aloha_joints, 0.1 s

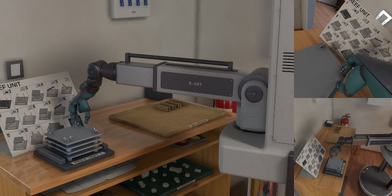R joints -1 92 135 -2 -63 8, 766 19 123, -15 4 -99, 98 -10 -15, 39, tips 15 27 122, 21 94 122, 6 68 123, -9 31 78, -19 32 70. Torso joints 684. Base. Camera -170 1301 627, 43 -87 -25, -90 -44 -1
[-0.011, 1.608, 0.135, -0.041, -1.099, 0.134, 0.42, 0.015, 0.027, 0.122, 0.021, 0.094, 0.122, 0.006, 0.068, 0.123, -0.009, 0.031, 0.078, -0.019, 0.032, 0.070, 0.684, 0.000, 0.000, 0.000]

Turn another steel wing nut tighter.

[-0.025, 1.599, 0.134, -0.091, -1.094, 0.288, 0.42, 0.015, 0.027, 0.122, 0.021, 0.093, 0.122, 0.007, 0.068, 0.122, -0.008, 0.031, 0.078, -0.018, 0.032, 0.070, 0.684, 0.000, 0.000, 0.000]
